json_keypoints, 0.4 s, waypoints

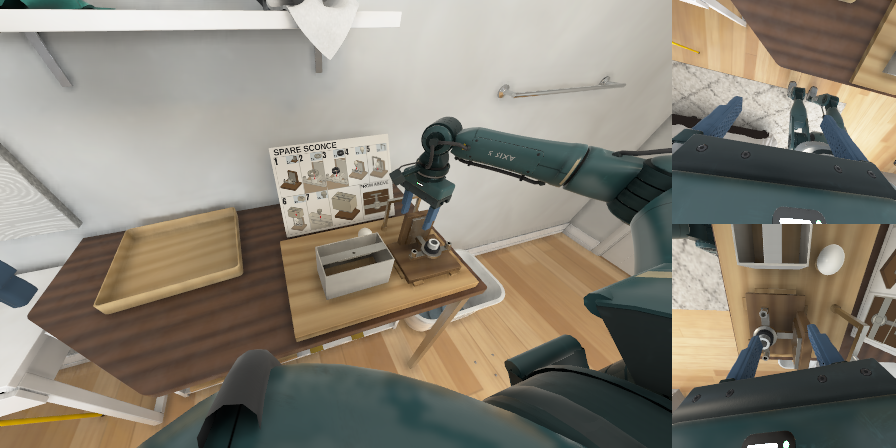R 464 -358 192, 0 1 -100, 97 24 0, 64. L 311 292 378, 0 0 -100, 0 -100 0, 110. Base. Camera 108 -26 573, 70 -23 -68, -31 -95 0
{"right": {"points": [463.9, -359.1, 311.9, 422.8, -368.5, 191.9, 504.6, -348.4, 191.9]}, "left": {"points": [311.1, 292.4, 498.4, 311.2, 227.5, 378.4, 311.1, 357.5, 378.5]}, "base": [0.0, 0.0, 0.000]}

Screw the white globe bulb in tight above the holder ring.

{"right": {"points": [496.6, -319.0, 310.4, 472.3, -353.3, 190.4, 520.8, -284.4, 190.5]}, "base": [-0.2, 0.1, 0.000]}
